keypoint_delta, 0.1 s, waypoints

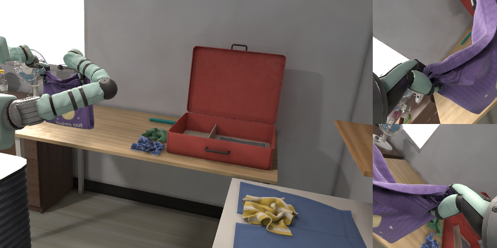R -492 390 1746, 5 96 26, 17 -26 95, 3, tips 16 33 103, 22 48 105, 3 49 104. L -703 391 1775, 6 96 26, -33 27 -91, 2, tips 13 -30 104, 17 -45 105, 4 -45 105. Base. Camera 748, 2 31 95, 100 -8 0

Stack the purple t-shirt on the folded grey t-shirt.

R521490451499499502497501494t501525487i495485492m500493497 L519480438504499508500501500t503471486i499518491m501509495 B501500500
